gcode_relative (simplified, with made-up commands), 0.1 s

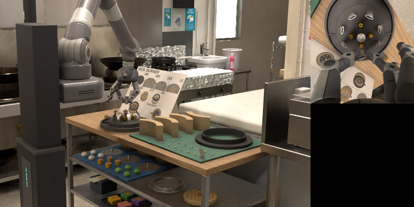R 497 308 139, -4 4 -100, -73 68 5, 11, tips 0 -19 175, 30 95 177, 0 16 177, -30 95 176. Camera -743 -1751 632, 56 80 -21, 82 -57 1

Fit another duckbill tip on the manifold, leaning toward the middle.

G91 G1 X-0.5 Y11.3 Z-14.1 A0.0 B-0.1 C1.0 S0.0
